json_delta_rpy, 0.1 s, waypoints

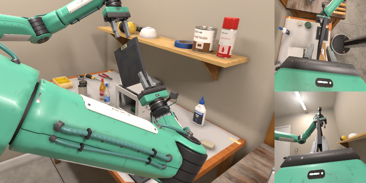R 652 63 374, 3 76 65, 100 -4 0, 11. L 662 231 503, -1 -54 -84, -100 4 -1, 44. Camera 134 -557 660, 57 71 -41, 79 -61 5

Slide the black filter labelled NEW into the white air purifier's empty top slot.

{"right": {"position": {"x": 0.2, "y": -0.6, "z": 0.5}, "rotation": {"roll": 0.0, "pitch": 0.5, "yaw": -0.4}, "grip": 0.00}, "left": {"position": {"x": -4.1, "y": -16.3, "z": -23.4}, "rotation": {"roll": 0.2, "pitch": 0.2, "yaw": 0.8}}}
